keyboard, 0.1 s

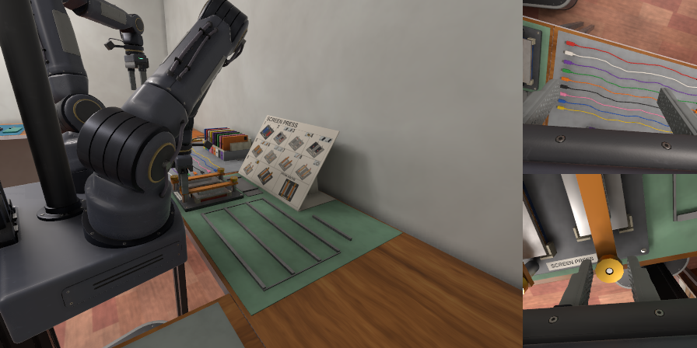R -246 343 760, 0 100 0, 45 0 -89, 38. L -495 43 1059, 0 100 0, -70 0 72, 110. Base. Camera 408, 1 35 94, 100 -4 0

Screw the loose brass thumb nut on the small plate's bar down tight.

R> q3 x15
